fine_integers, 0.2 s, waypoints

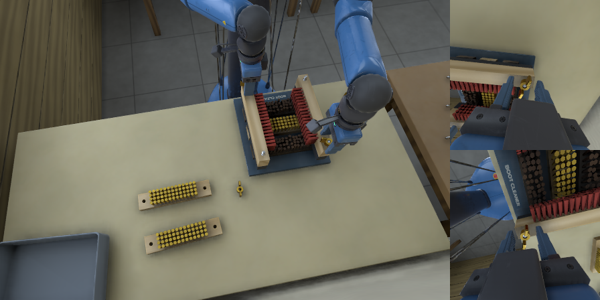R 281 -92 129, 0 0 -100, 100 -8 0, 46. L 506 90 129, 0 0 -100, 100 -8 0, 46. Base. Camera 757 -234 789, -38 5 -92, 17 99 -1
28128,-9171,12876,-23012,-21311,16,4611,50559,9044,12921,23096,21294,-23,4611,0,0,0

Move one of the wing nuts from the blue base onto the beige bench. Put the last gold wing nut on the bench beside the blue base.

28121,-9158,12858,-23010,-21312,16,611,50571,9030,12914,23095,21295,-22,611,-9,2,0
